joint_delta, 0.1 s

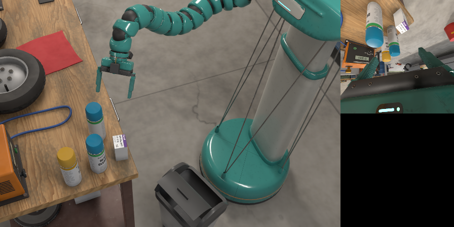R joints 30 24 -28 14 6 -34 -33, 790 41 1167, 35 53 -78, -83 55 0, 110. Torso joints 751. Camera 1001 1008 2428, -24 -52 -82, -93 36 4

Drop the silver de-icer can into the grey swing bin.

R574473488504523514407500 T498
